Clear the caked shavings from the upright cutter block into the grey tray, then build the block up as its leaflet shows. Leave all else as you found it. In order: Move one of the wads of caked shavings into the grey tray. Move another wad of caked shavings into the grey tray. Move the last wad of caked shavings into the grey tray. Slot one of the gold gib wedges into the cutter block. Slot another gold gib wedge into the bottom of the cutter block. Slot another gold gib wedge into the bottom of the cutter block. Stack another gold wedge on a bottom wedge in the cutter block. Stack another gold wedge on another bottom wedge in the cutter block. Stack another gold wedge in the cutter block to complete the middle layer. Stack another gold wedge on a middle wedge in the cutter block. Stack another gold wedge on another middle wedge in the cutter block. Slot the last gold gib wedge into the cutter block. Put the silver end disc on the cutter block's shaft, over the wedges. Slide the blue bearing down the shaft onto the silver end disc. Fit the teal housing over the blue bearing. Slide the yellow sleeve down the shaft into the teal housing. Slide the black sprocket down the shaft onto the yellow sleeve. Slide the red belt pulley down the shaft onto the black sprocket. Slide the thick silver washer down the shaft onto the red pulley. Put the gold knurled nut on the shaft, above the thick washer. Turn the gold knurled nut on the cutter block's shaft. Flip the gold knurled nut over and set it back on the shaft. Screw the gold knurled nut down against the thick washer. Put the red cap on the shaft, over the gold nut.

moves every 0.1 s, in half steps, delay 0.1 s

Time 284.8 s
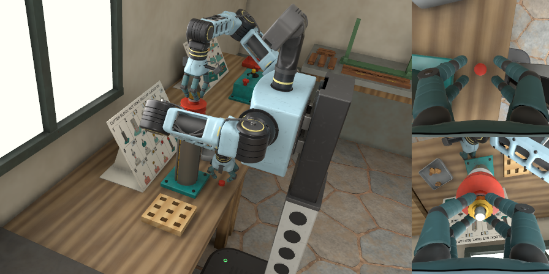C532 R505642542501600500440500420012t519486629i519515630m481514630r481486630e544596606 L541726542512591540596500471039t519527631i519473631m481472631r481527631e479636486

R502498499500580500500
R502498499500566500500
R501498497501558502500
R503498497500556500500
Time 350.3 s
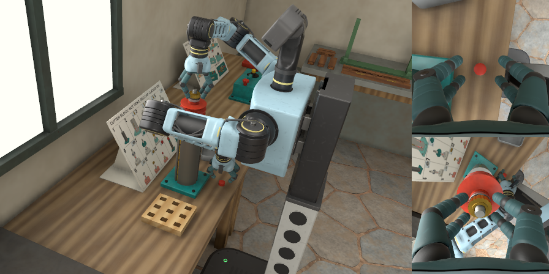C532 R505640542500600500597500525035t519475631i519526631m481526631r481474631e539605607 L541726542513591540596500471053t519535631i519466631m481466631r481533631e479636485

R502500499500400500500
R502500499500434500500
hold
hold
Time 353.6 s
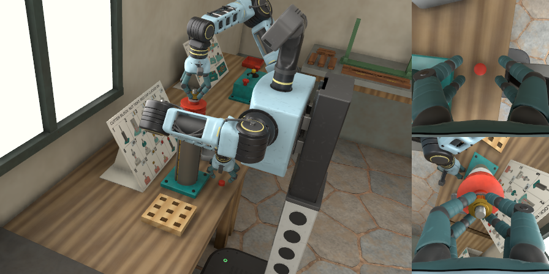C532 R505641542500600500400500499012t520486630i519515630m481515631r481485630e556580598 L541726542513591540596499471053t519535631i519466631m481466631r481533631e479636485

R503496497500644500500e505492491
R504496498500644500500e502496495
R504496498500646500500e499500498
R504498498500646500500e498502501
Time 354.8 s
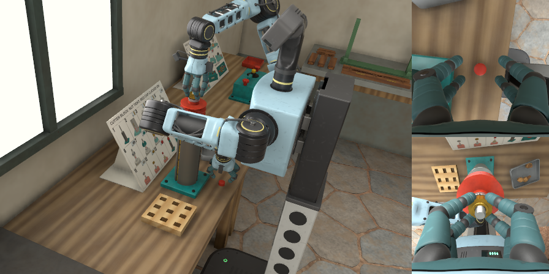C532 R505641542500600500545500589012t519486630i519515630m481515631r481485630e561575593 L541726542513591540596499471053t519535631i519466631m481466631r481533631e479636485

Ri501480490m501478489r501520490
Ri501480490m501478489r501520490
R503496497500498500500t499509497i501485494m501483493r501516494
R503496497500494500500t500503499i500495498m500494498r500505498
R503496497500488500500t500499500i500501500m500501500r500499500
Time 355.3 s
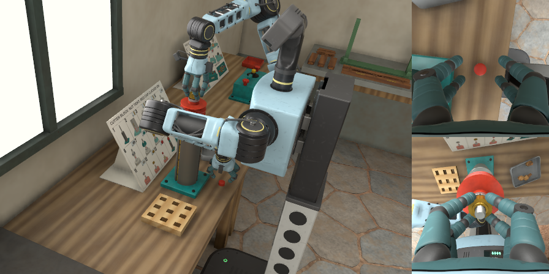C532 R505641542500600500547500588013t519486630i519515630m481515631r481485630e561575593 L541726542513591540596500471053t519535631i519466631m481466631r481533631e479636485

R503498497500480500500t500497500i500503500m500503500r500497500
R503498497500472500500t499495500i500504500m500505500r500495500e495504504
R502498499500454500500t499490500i500509500m500510499r500491500
R502498499500432500500t499489500i500510500m500510499r500491500
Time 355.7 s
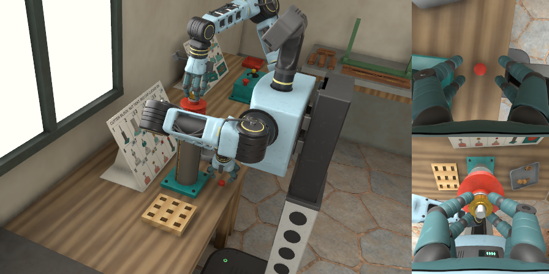C532 R505641541500600499536500593021t519482631i519519631m481519631r481481631e560576594 L541726542513591540596500471053t519535631i519466631m481466631r481533631e479636485

R502500499500406500500t499493500i500509500m500507499r500495500
R502500499501384502500t500498500i500502500m500502500e474530526
R502500499500372500500
R502500499500366500500
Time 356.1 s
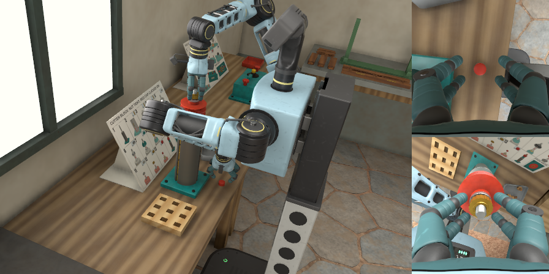C532 R505641541500600500486500599038t519474631i519528631m481527631r481474631e557579597 L541726542513591540596500471053t519535631i519466631m481466631r481533631e479636485

R502500499500364500500e472538525
R502498499500364500500
R502498499500364500500
R502498499500362500500e473536518
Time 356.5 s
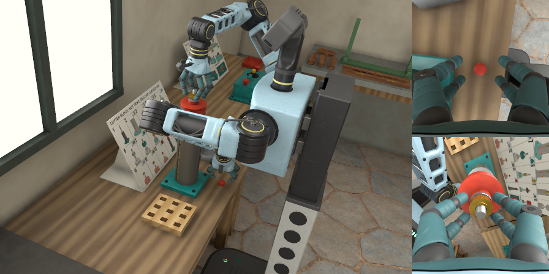C532 R505640542500600500423500563036t519474631i519526631m481526631r481474631e553585601 L541726542513591540596500471053t519535631i519466631m481466631r481533631e479636485

R502500499500362500500
R501500497500362500500
R502500499500364500500e475536513
R501500497500364500500
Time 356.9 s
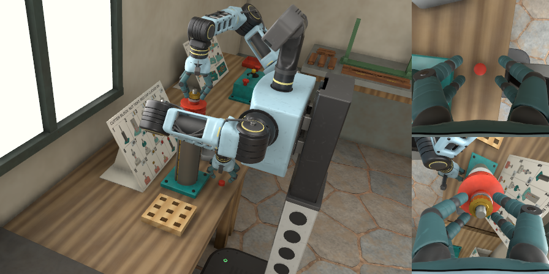C532 R505640541500600500400500493036t519474631i519526631m481526631r481474631e548590604 L541726542513591540596500471053t519535631i519466631m481466631r481533631e479636485

R502500499500364500500e478532509
R502500499499366498500
R502500499500382500500
R502500499500404500500
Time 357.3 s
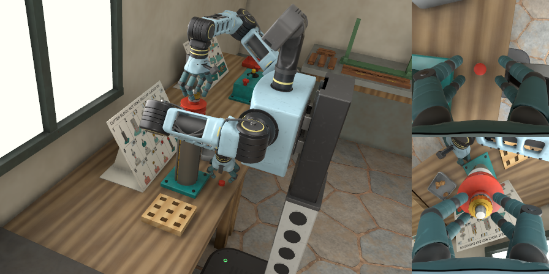C532 R505640542500600500431500427036t519474631i519526631m481526631r481474631e545596606 L541726542513591540596500471053t519535631i519466631m481466631r481533631e479636485

R501500497500438500500
hold
hold
hold
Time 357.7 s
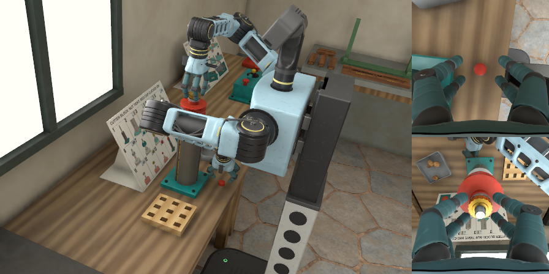C532 R505641542500600500460500408036t519474631i519526631m481526631r481474631e543600606 L541726542513591540596500471053t519535631i519466631m481466631r481533631e479636485

hold
hold
R504498498500506500500t500511500i500489500m500489500r500511500
R504498498500516500500e506490498
R502498499500540500500t500511500i500489500m500488500r500512500
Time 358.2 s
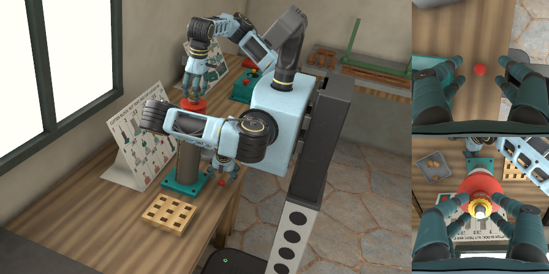C532 R505641541500600500459500409027t519479631i519522631m481522631r481478631e542600606 L541726542513591540596500471053t519535631i519466631m481466631r481533631e479636485

R502500499500562500500t500500499i500498499m500498499r500502499
R502500499500574500500t500507497i500488495m500486494r500514494
R502500499502574499500t500513493i500478489m500477488r500523488
R502498499500564500500i500479490e511482495
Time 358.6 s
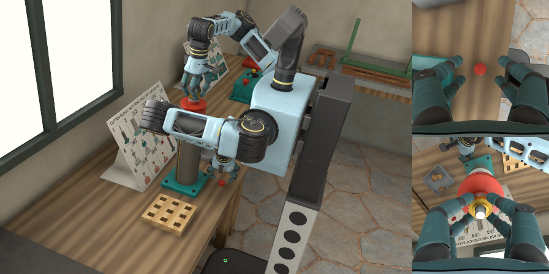C532 R505641542500600500433500426015t519484630i519516630m481517630r481484630e544597606 L541726542513591540596500471053t519535631i519466631m481466631r481533631e479636485

R502498499500554500500t499511495m500480490r500521490
R504496498501550502500t499510496m500481491
R504496498500552500500
R504496498500554500500t499511495i500479490m500479490r500522489
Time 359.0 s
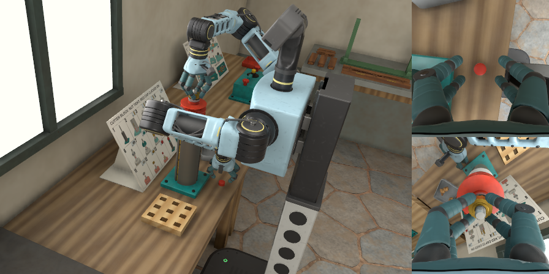C532 R505641542500600500413500450013t519486629i519515630m481515629r481484630e545595605 L541726542513591540596500471053t519535631i519466631m481466631r481533631e479636485

R502496499500554500500t499510496i500481491m500481491r500521490
R504496498500554500500e510484493
R504496498500554500500
R504496498500554500500
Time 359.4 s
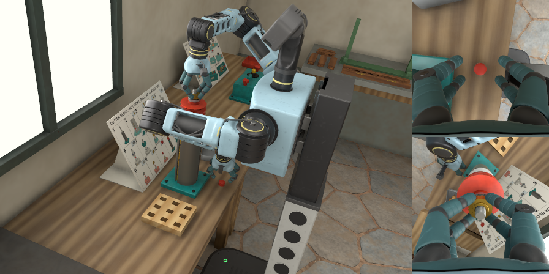C532 R505641542501600500403501478013t519486629i519515630m481515629r481485630e547593605 L541726542513591540596500471053t519535631i519466631m481466631r481533631e479636485

R502496499501554502500t499511495i500479490m500479490r500522489
R504496498501554502500t499510496i500481491m500481491r500521490
R504496498500554500500
R502496499500554500500e511482491
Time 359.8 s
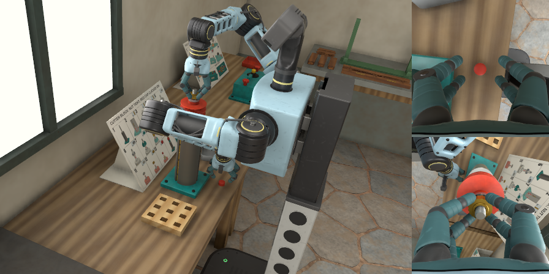C532 R505641542500600500400500507013t519486629i519515630m481515629r481485630e548591604 L541726542513591540596500471053t519535631i519466631m481466631r481533631e479636485

R502496499500554500500t500511495i500479490m500479490r500522489
R504496498500554500500t500513494i500476488m500476488r500525487
R504496498500554500500t500516493i500474486m500473486r500528485
R504496498500556500500t499516492i500472484m500471484r500529483
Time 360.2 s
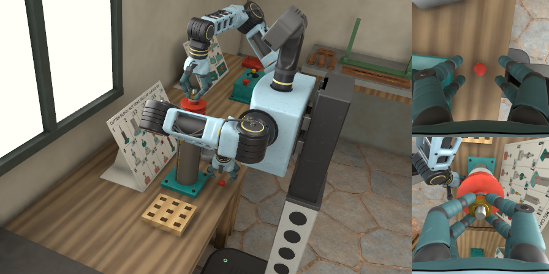C532 R505641542500600500407501536012t519486629i519514629m481515630r481485630e550588603 L541726542513591540596500471053t519535631i519466631m481466631r481533631e479636485

R504496498500554500500
R504496498500544500500i500473485
R504496498500534500500
R504496498501526502500
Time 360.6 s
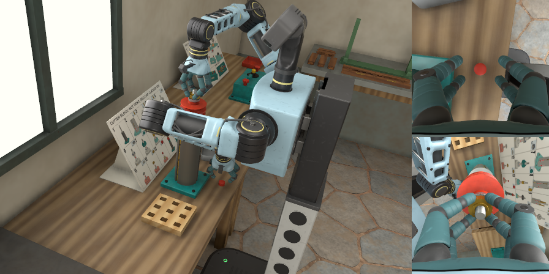C532 R505641542500600499420501559012t519486629i519514629m481515629r481485630e551586602 L541726542513591540596499471053t519535631i519466631m481466631r481533631e479636485

R504496498500522500500
R504498498500500500500
hold
hold
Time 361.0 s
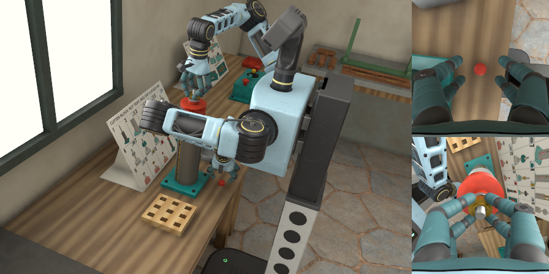C532 R505641542500600500424500565012t519486629i519514629m481515629r481486629e552586602 L541726542513591540596499471053t519535631i519466631m481466631r481533631e479636485

hold
hold
L506516508t500498500i500502500m500502500r500498500
L508532518501500502500t500495500i500505500m500505500r500495500
L509542522
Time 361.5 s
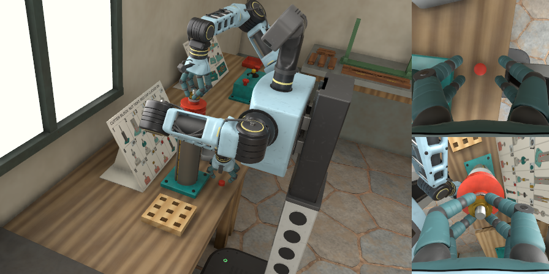C532 R505641542500600500422500563012t519486629i519514629m481515629r481486629e552586602 L541726542513591540596499471052t519534631i519466631m481466631r481533631e479636486

L508540518t500495500i500505500m500505500r500495500
L507528510t500499500i500501500m500501500r500499500
Lt500493499i500510498m500510498r500490498
Lt500498500i500503500m500502500r500498500
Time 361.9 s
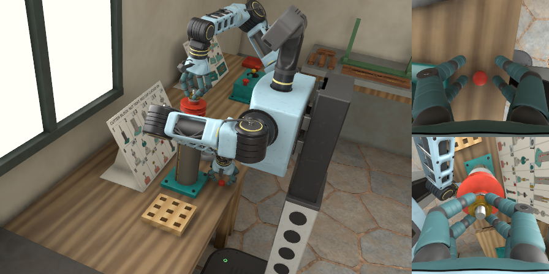C532 R505641542500600500422500563012t519486629i519514629m481515629r481486629e552586602 L542733546512591540596500471042t519529631i519471631m481471631r481529631e481642489

Lt500491498i500513497m500514497r500486497
Lt500501501i500498501m500498501r500502501
hold
Rt499512495i500479489m500478489r500522489 Lt500497501i500502501m500503501r500498501
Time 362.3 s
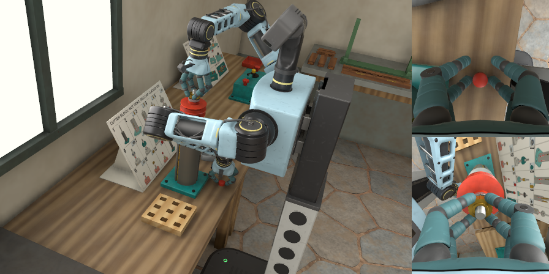C532 R505641542500600500422500563012t519486629i519514629m481515629r481486629e552586602 L542733546512591540596500471028t519523630i519479630m481479630r481520630e482643489

Rt500504499i500493497m500492497r500508497 Lt500489501i500510501m500510501r500490501
Rt500499500i500501500m500501500r500499500 Lt500488500m500511500r500490500
Rt500497500i500503500m500503500r500497500 Lt500495499i500508498m500508498r500491498
R502500499t500495500i500504500m500504500r500495500 Lt500491495i500516492m500519491r500480491
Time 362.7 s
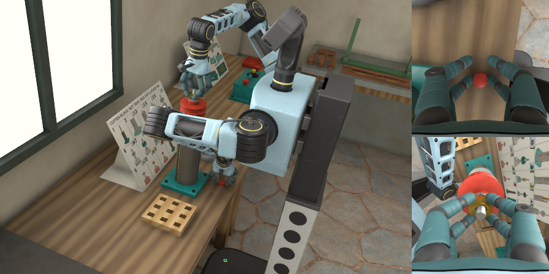C532 R505641542500600500422500563014t519485629i519515630m481517630r481485630e552586602 L542733546512591540596500471017t519517632i519483631m481481632r481519632e482642489

Rt499490501i500509500m500509500r500490500 Lt500486491i500525485m500530483r500469483
Rt499489502i500511501m500510501r500488501 Lt500484491i500524485m500532481r500467481
Rt499493502i500510501m500507501r500492501 Lt500490494i500515490m500532482
Rt500497501i500504501m500503501 Lt500497498i500506497m500524488r500475488
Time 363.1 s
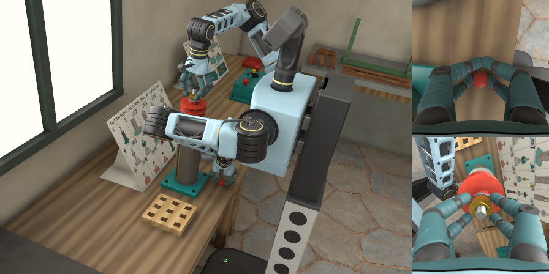C532 R505641542500600499423501563031t519476630i519523630m481524630r481477630e552586602 L542733546512591540596500471000t519508626i519497624m481482631r481518631e482643489

Lt500504502i500496502m500515494r500485494
Lt500510504i500487505m500505498r500495498
Lt500511504i500485506m500503499r500497499
Lt500504501i500493503m500509497r500491497
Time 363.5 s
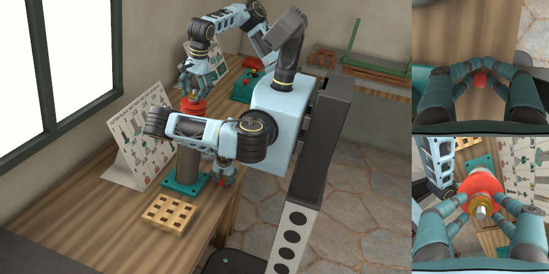C532 R505641542500600499423501563038t519473631i519528631m481527631r481473631e552586602 L542733546512591540596500471001t519512628i519494626m481481631r481518631e482643489

Lt500491496i500511495m500522491r500478491
Lt500481491i500526485m500533482r500467482
hold
Lt500491495i500514491
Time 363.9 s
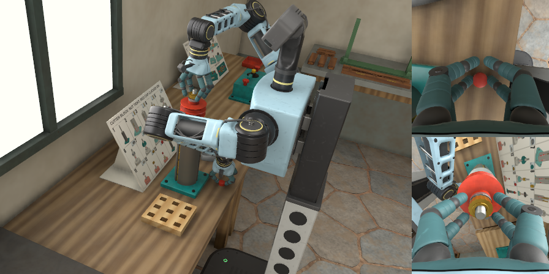C532 R505641542500600499423501563038t519473631i519527631m481527631r481473631e552586602 L542733546512591540596500471000t519509626i519496625m481482631r481518631e482643489

Lt500498499i500505498m500524489r500476488
Lt500504502i500496502m500515494r500485494
Lt500510504i500486505m500505498r500495498
Lt500511504i500484505m500503499r500497499
Lt500505502i500493503m500509498r500491497
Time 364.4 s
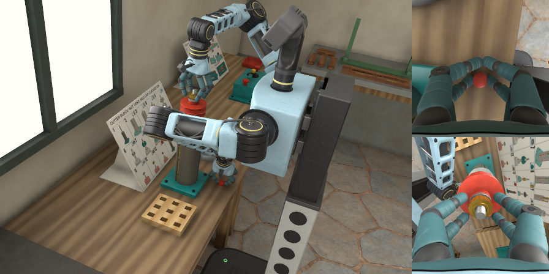C532 R505641542500600499423501563038t519473631i519527631m481527631r481473631e551586602 L542733546512591540596500471002t519512628i519494626m481481630r481518631e482643489

Lt499491497i500512495m500522491r500478491
Lt499481491i500527486m500533483r500467482
Lm500532482
Lt500491495i500514491
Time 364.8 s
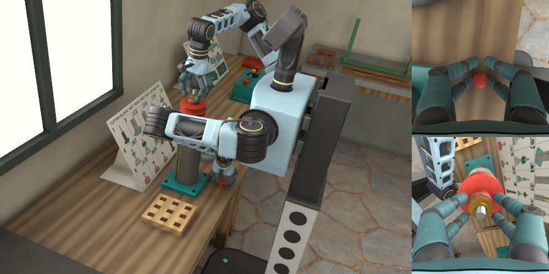C532 R505641542500600499423501563038t519473631i519527631m481527631r481473631e552586602 L542733546512591540596500471000t518509627i519496625m481482631r481518631e482643489

Lt500498499i500504497m500524488r500476488
Lt500504502i500495502m500515494r500485494
Lt500510504i500486505m500505498r500495498
Lt500511504i500484506m500503499r500497499
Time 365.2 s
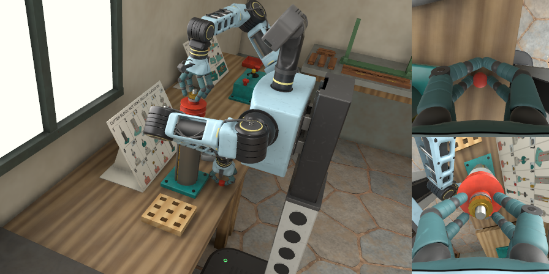C532 R505641542500600499423501563038t519473631i519527631m481527631r481473631e552586602 L542733546512591540596500471000t518509626i519497624m481482630r481518631e482643489

Lt500504501i500493503m500509497r500491497
Lt500491496i500511495m500522491r500478491
Lt500481491i500527485m500533482r500467482
Li500524487
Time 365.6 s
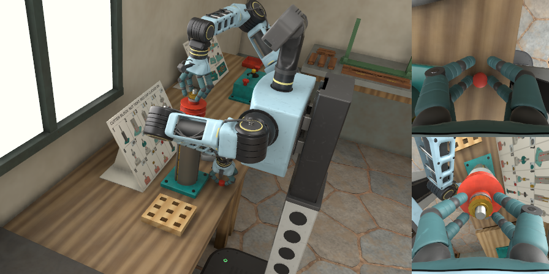C532 R505641542500600499423501563038t519473631i519527631m481527631r481473631e552586602 L542733546512591540596500471013t518516629i519487628m481481630r481518631e482643489

Lt500491496i500514492m500532483
Lt500498499i500504498m500524489r500476488
Lt500504502i500495502m500515494r500485494
Lt500510505i500486506m500505499r500495499
Lt500511504i500485506m500503499r500497499
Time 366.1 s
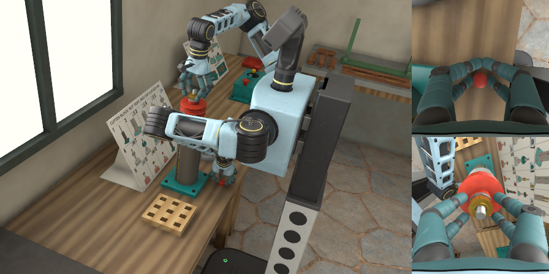C532 R505641542500600499423501563038t519473631i519527631m481527631r481473631e552586602 L542733546512591540596500471000t518509626i519496624m481482630r481518630e482643489

Lt500505502i500493503m500508498r500491497
Lt500491496i500512495m500522491r500478491
Lt500481491i500526485m500533482r500467482
Li500524486
